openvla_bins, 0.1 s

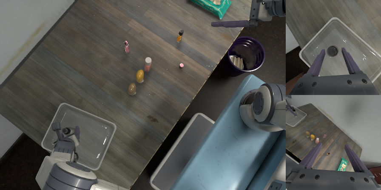R 207 -241 683, -69 -16 71, 9 -99 -13, 80. L -293 150 1001, -18 -20 96, 90 -42 9, 56. Camera 1804, 0 -19 -98

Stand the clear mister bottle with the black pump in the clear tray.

128 128 128 128 128 128 255 128 128 128 128 128 128 209
